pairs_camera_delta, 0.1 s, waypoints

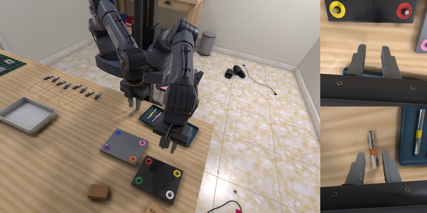R -112 -2 730, -10 72 68, 86 41 -31, 26. L 28 142 576, -10 72 69, -89 -37 26, 24. Camera 548, 10 -72 -69

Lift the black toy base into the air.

R: position x=+0 y=-1 z=+0 rotation rx=+0.5 ry=-0.1 rz=-0.4 | L: position x=-29 y=+7 z=-12 rotation rx=-2.4 ry=-4.3 rz=-2.4
